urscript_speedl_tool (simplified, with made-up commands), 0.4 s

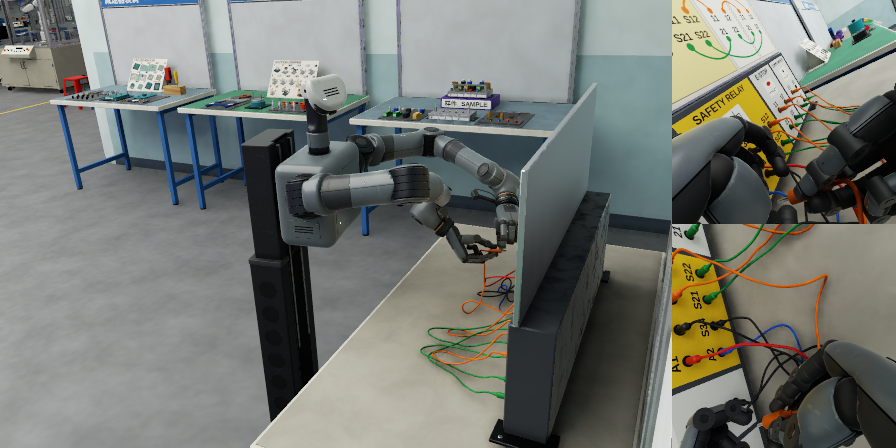R 399 778 1601, 99 8 -7, -10 90 -42, 0, tips 16 39 123, 25 59 126, 6 48 123, -14 43 57. L 427 774 1592, -13 93 -34, -1 35 94, 15, tips 17 -24 108, 26 -67 109, 6 -43 75, -13 -40 66. Base. Camera 921, -2 39 92, 100 6 0

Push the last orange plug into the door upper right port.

right: speedl(in_tool([0.067, 0.026, -0.017, -0.04, 0.03, -0.03]), a=5)
right: rq_move(255)
right: set_thumb([0.000, 0.000, 0.000])
right: set_index([0.000, 0.000, 0.000])
right: set_middle([0.000, 0.000, 0.000])
right: set_ring([0.000, 0.000, 0.000])
left: speedl(in_tool([-0.032, 0.158, -0.112, -0.31, -0.05, 0.34]), a=5)
left: rq_move(217)
left: set_thumb([0.000, 0.000, 0.000])
left: set_index([0.000, 0.000, 0.000])
left: set_middle([0.000, 0.000, 0.000])
left: set_ring([0.000, 0.000, 0.000])
set_base([0.000, 0.000, 0.000])
